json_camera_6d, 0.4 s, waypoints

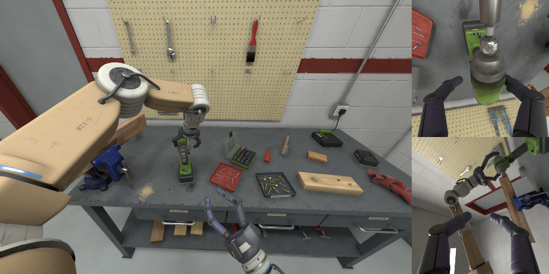R 25 168 395, -53 -69 49, -60 71 36, 34, tips 0 -25 146, 0 25 147. L -95 42 693, -22 53 82, -97 -7 -22, 74, tips 0 49 146, 0 -42 147. Camera 628, 0 -83 -55
{"right": {"position": [0.025, 0.168, 0.395], "rotation": [0.600, 0.111, 0.793, -0.604, 0.713, 0.357], "gripper": 0.034, "thumb": [0.000, -0.025, 0.146], "index": [0.000, 0.025, 0.147]}, "left": {"position": [-0.095, 0.042, 0.693], "rotation": [0.057, 0.847, -0.528, -0.974, -0.070, -0.217], "gripper": 0.074, "thumb": [0.000, 0.049, 0.146], "index": [0.000, -0.042, 0.147]}}

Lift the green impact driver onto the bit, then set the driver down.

{"right": {"position": [0.025, 0.168, 0.395], "rotation": [0.594, 0.101, 0.798, -0.605, 0.710, 0.361], "gripper": 0.034, "thumb": [0.000, -0.025, 0.146], "index": [0.000, 0.026, 0.147]}, "left": {"position": [-0.092, 0.034, 0.682], "rotation": [0.056, 0.847, -0.529, -0.975, -0.067, -0.212], "gripper": 0.088, "thumb": [0.000, 0.055, 0.146], "index": [0.000, -0.050, 0.146]}}
